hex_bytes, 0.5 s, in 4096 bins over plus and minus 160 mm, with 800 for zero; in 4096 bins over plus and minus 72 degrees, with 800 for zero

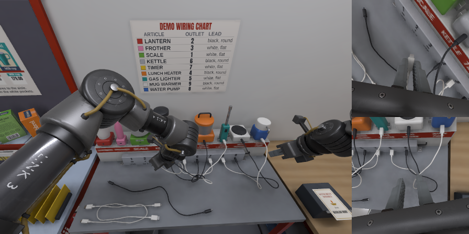R 383 447 381, -15 86 49, 96 0 29, 23. L -80 549 416, -37 85 36, 71 1 70, 12. Base. Head -3 36. Camera 694, 0 59 81, 100 0 0

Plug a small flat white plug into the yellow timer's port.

800800800800800800CAC759CD46E761581BB08FF6800800800800800
